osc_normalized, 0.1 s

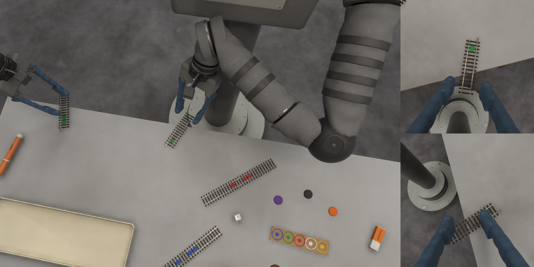R 299 -463 52, 7 45 -89, 99 -15 0, 44. L 272 -94 40, 39 -18 -90, -42 -91 0, 44. Camera 561 -25 838, -28 -3 -96, -15 99 1

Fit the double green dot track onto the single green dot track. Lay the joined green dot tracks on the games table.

[-0.012, -0.006, 0.000, 0.028, -0.019, -0.107, 0.30, 0.000, 0.000, 0.000, 0.000, 0.000, 0.000, 0.30]
